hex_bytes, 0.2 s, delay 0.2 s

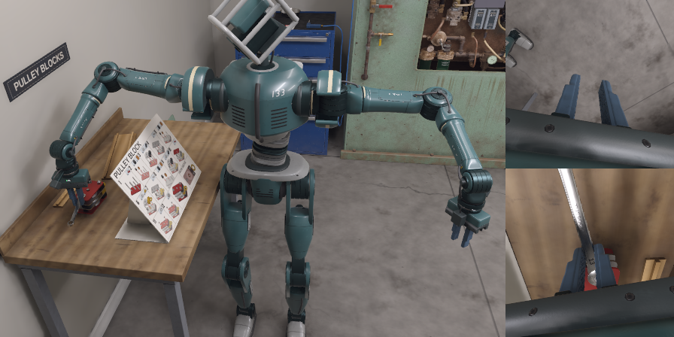R -643 956 1253, 0 100 0, -100 0 -5, 14. L 577 941 996, 0 100 0, 46 0 -89, 26. Base. Camera 1042, -2 56 83, 100 4 0

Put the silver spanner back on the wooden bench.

82F8837BE8017FE636FF6800800800800800800C2B800800800
